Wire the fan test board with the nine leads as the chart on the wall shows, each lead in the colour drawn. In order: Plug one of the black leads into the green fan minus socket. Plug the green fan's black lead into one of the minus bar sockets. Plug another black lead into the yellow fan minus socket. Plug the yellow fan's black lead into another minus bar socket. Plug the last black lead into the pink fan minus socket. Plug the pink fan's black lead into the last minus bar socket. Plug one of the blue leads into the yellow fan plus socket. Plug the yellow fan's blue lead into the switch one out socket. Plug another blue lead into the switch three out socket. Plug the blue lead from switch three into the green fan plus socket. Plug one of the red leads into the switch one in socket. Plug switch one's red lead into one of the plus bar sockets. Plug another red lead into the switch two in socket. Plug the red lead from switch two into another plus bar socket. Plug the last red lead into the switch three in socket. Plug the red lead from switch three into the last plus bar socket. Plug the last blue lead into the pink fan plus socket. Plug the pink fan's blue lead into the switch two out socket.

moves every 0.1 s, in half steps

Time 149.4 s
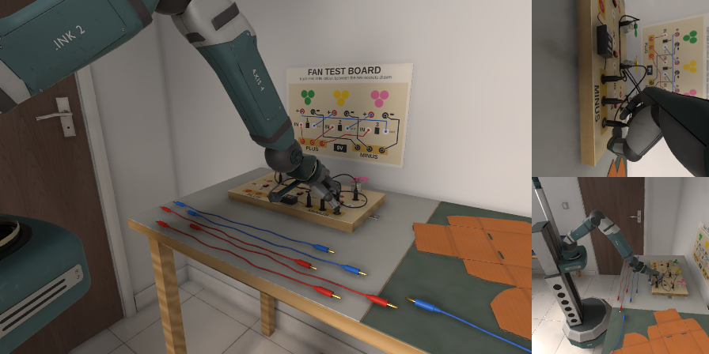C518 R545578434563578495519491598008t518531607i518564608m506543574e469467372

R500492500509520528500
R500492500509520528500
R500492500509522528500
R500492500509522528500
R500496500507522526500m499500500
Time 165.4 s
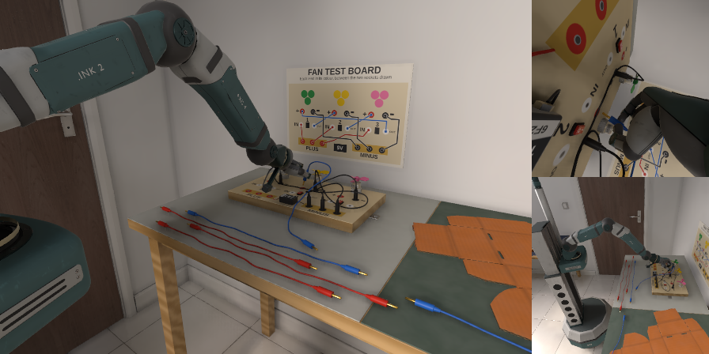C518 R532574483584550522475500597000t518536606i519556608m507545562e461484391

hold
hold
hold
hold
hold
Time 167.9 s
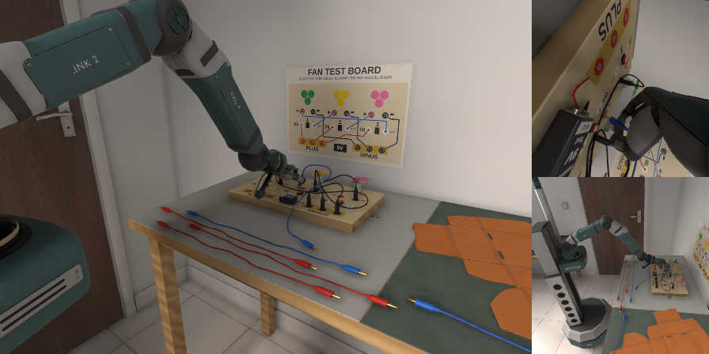C518 R527576477584550522474500597000t518536606i519556608m507545562e460480390

R521500527
R519498525
R513500517
R509500512
hold
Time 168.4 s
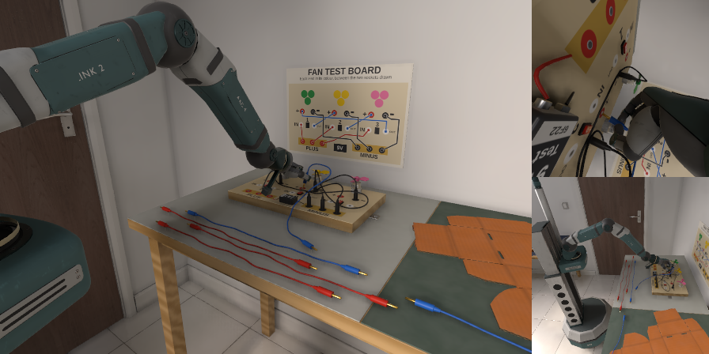C518 R532576482584550522475500597000t518536606i519556608m507545562e462484391

hold
hold
hold
R498500502
hold
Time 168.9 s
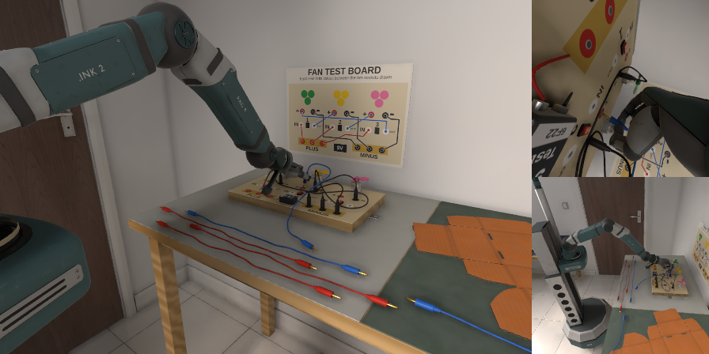C518 R532576483584550522475500597000t518536606i519556608m507545562e462484392

R498502500
R500506500
R500508500
Rt502506497i502493496
Rt502508497i502491495
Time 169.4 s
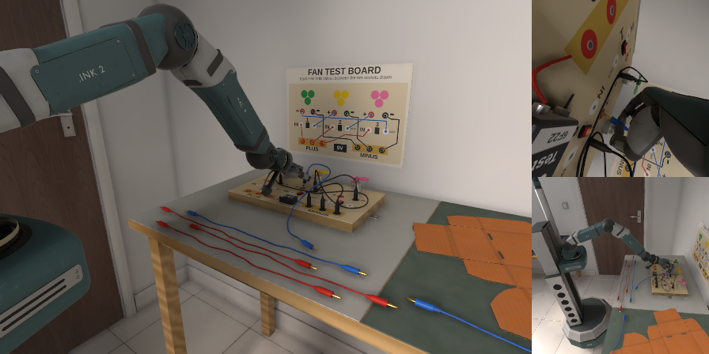C518 R532576483584550522475499597000t517536606i519556608m507545562e462485392

Rt502509496i502490494
Rt502511495i501489493
R498506500t503513494i502487492
R498500498t503513493i501486491
R498494496i497486490
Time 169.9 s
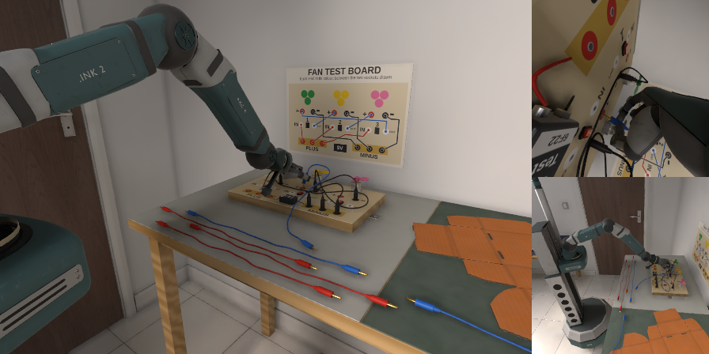C518 R531576483584550522475500597000t517537606i521555608m507545562e462485392

Rt504511494i500488492
Rt503507497i501492495
Rt502505498i500494496
hold
hold
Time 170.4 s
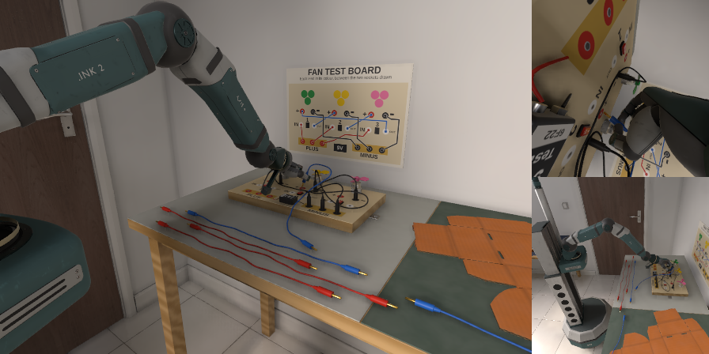C518 R531576483584550522475500597000t518536606i519556608m507545562e461484392

Rt501506497
R502502500
R506504500
R506506500
R504506500
R500506500
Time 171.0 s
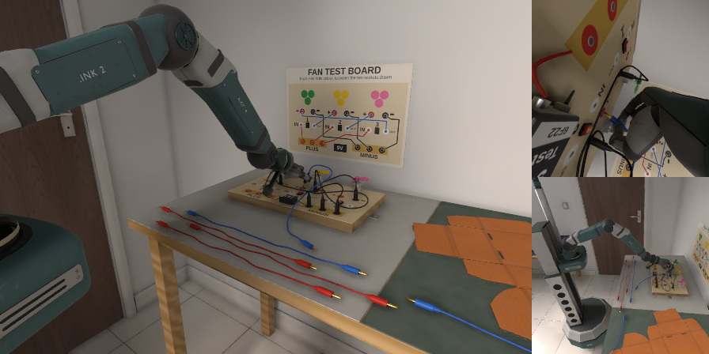C518 R532576483584550522475500597000t518536606i519556608m507545562e462485392

R500510500t502507497i502492496
Rt502509496i502491495
Rt502510495i502490494
R496508500t503512494i502488493
Rt503513493i502487492
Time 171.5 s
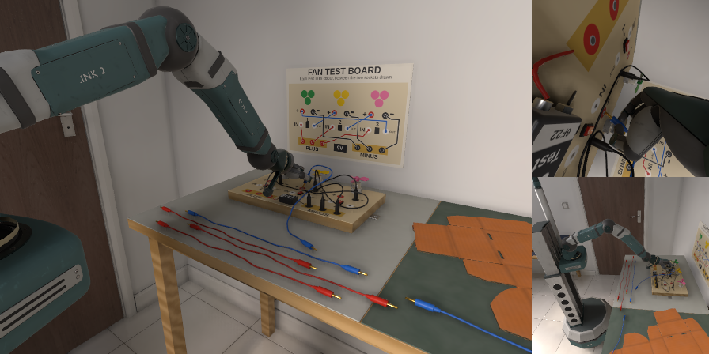C518 R532577483584550522475499597000t517536606i519556608m507545562e462486392

R498508498t503514493
hold
R500506498t503513493i502487491
R498502498
R500498496
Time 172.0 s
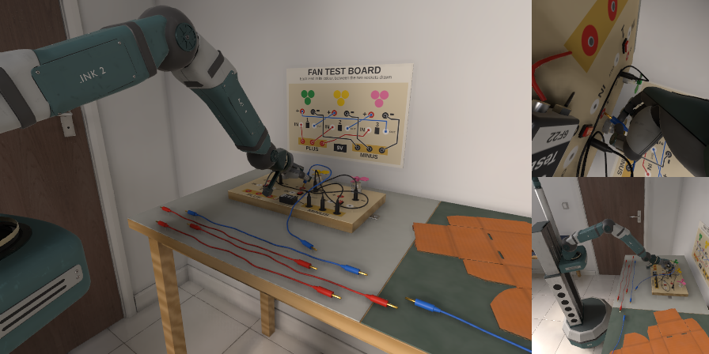C518 R532576483584550522475499597000t518537606i519556608m507545562e462485392

hold
Rt502511494i502488492
Rt502507497i501492495
Rt502505498i501494496
hold
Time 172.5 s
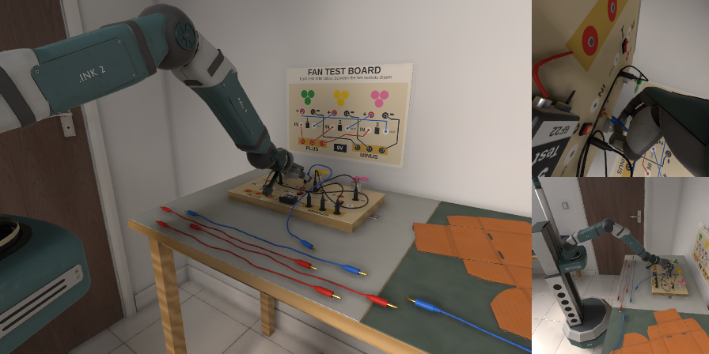C518 R532576482584550522475500597000t518536606i519556608m507545562e462485392

hold
hold
R500502500
hold
R500504502
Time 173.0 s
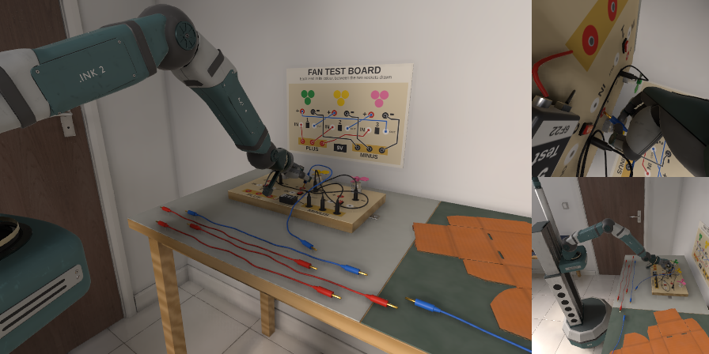C518 R532576483584550522475500597000t519536606i519556608m507545562e462485392

R500508502t501507496i501492495
R500510500t501509496i501491495
R498510500t502510495i502490494
R498510500t503512494i503488493
Rt503513493i503487492
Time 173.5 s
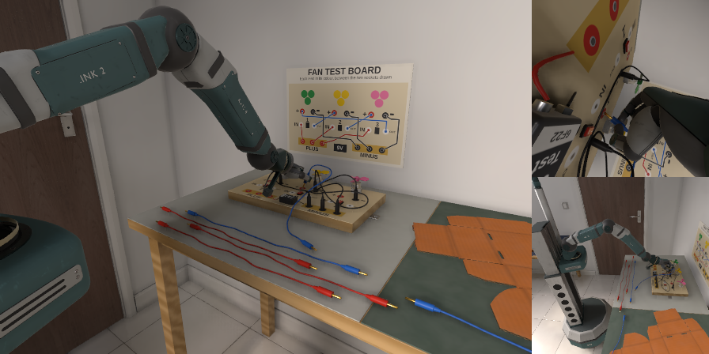C518 R532577483584550522475499597000t517536606i519556608m507545562e462486392

hold
Ri503487491
hold
hold
R498504498
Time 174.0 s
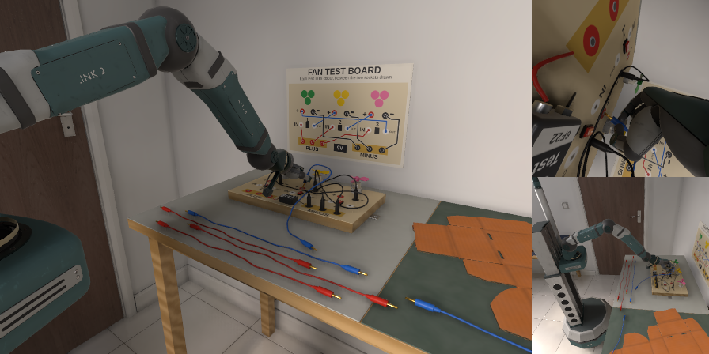C518 R532577483584550522475499597000t517536606i519556608m507545562e462486392

R498500498
R500500500
R502500498
hold
hold
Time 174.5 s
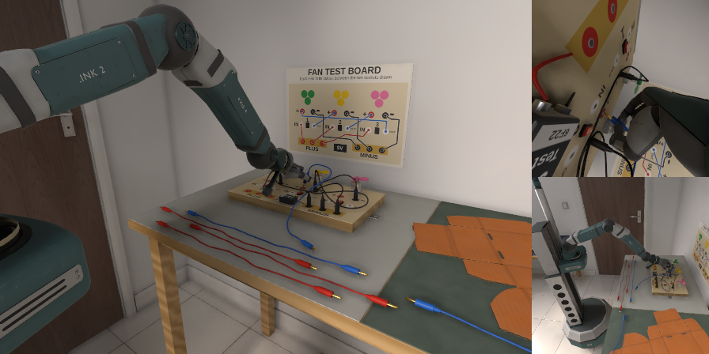C518 R532576483584550522475500597000t518536606i519556608m507545562e462485392

Rt502509496i502490494
Rt502505498i501494497
hold
R502502500
R502504500t502507497i502492496
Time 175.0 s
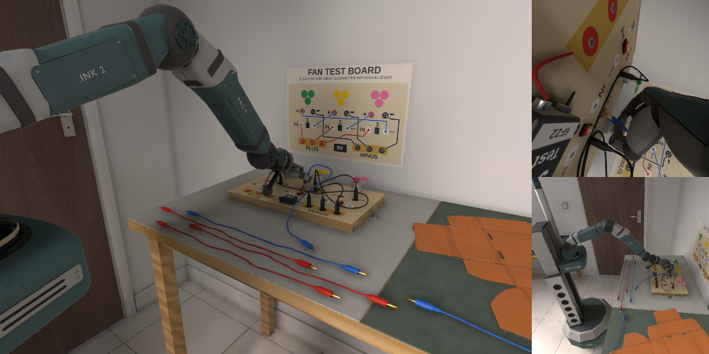C518 R532576483584550522475500597000t518536606i519556608m507545562e462485392

R502506500t502509496i502491495
R500508500t502510495i502490494
R500510498t502512494i502488492
R500512498t502513493i502487491
Rt503514493
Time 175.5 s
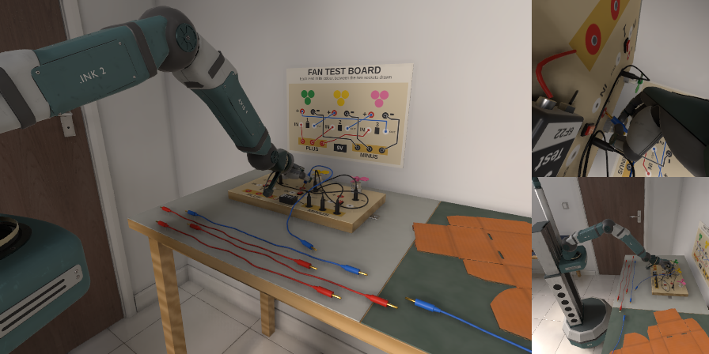C518 R533577483584550522475499597000t518536606i519556608m507545562e462486392

R498510500
R496510500
hold
hold
R500506498
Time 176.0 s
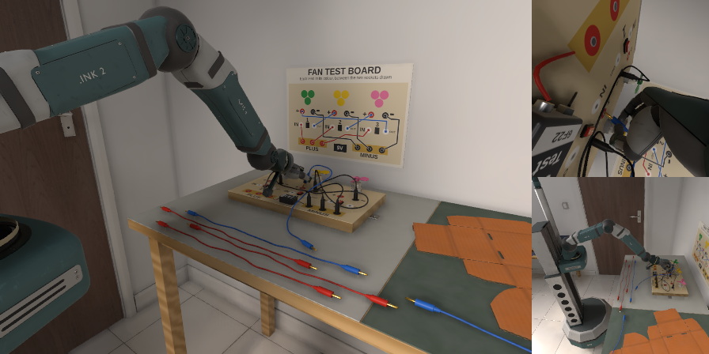C518 R532577483584550522475499597000t518536606i519556608m507545562e462486392

R500500498
hold
hold
hold
R502504498
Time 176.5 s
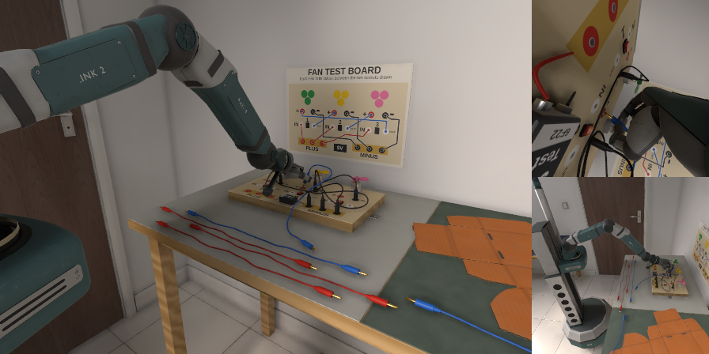C518 R532577483584550522475500597000t518537606i519556608m507545562e462485392

hold
R502508498
R502510500
R500512500
R500514498
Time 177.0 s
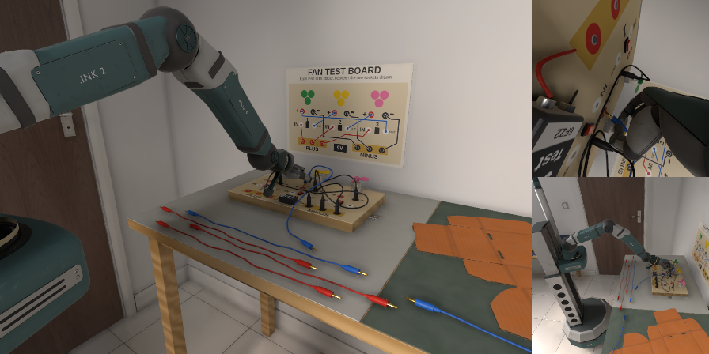C518 R533577483584550522475499597000t518537606i519556608m507545562e462486392

hold
R498512498
R496512500
hold
hold
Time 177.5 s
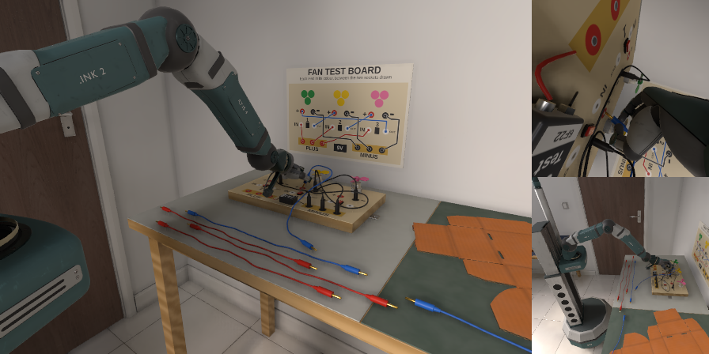C518 R532577483584550522475499597000t518537606i519556608m507545562e462486392

R500508498
R500502498
hold
hold
hold
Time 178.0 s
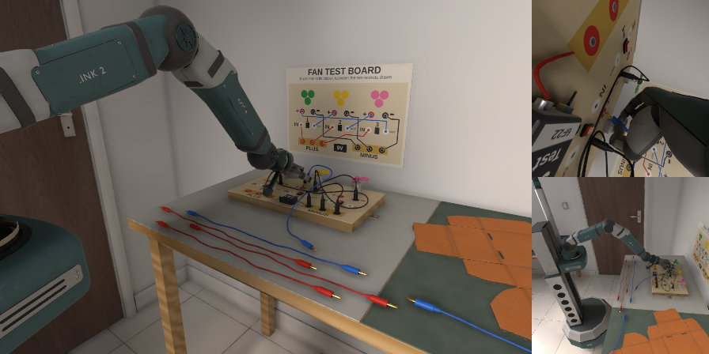C518 R532577483584550522475500597000t518537606i519556608m507545562e462485392

R502504496
R502504494
R502506496500500500500
R500508498
R500510498
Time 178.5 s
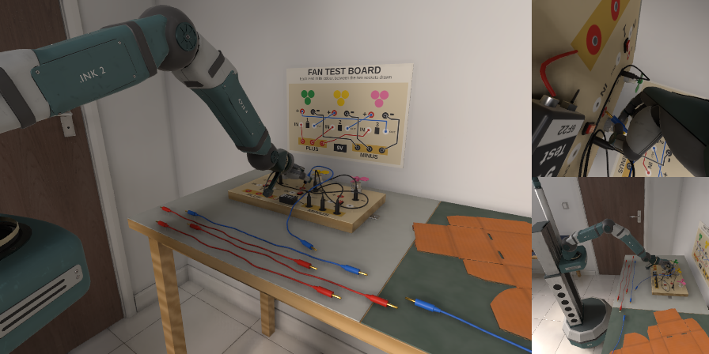C518 R533577482584550522475499597000t519537606i519556608m507545562e462485392

R500512498
hold
hold
R498506498
R496502500
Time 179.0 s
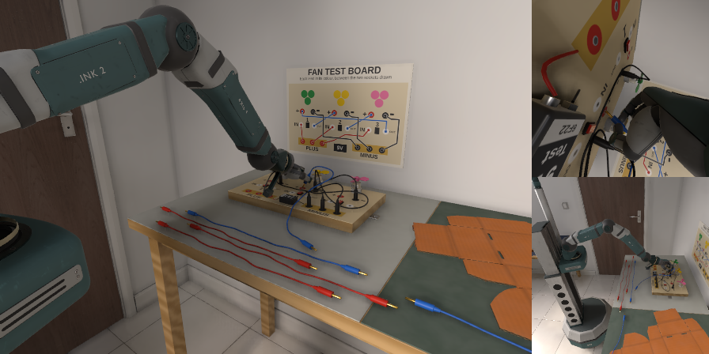C518 R533577482584550522475499597000t519537606i519556608m507545562e462485392

R498500500
hold
hold
R500496498
R502492498
Rt501511494i502488493
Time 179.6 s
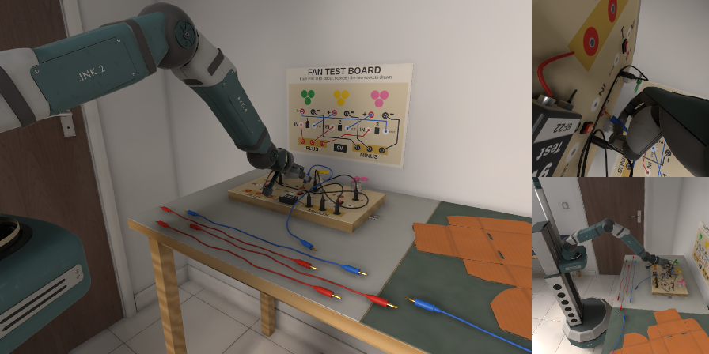C518 R532576482584550522475500597000t519537606i519556608m507545562e462484391

R502496500t501507497i502492495
Rt501505498i501494496
Ri499493496
hold
hold
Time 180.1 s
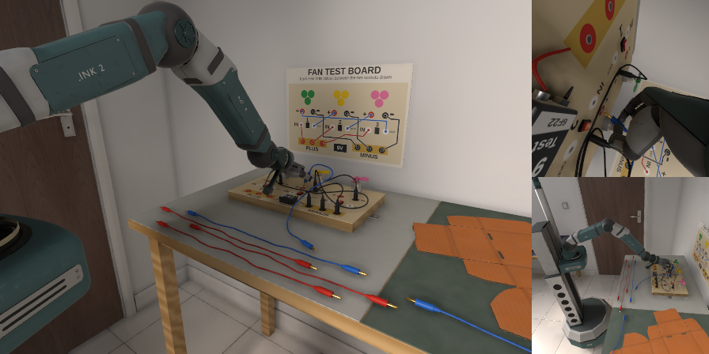C518 R533575482584550522475500597000t519536606i519556608m507545562e462484391

hold
R498502502
R498506504
R498506504
R498506500
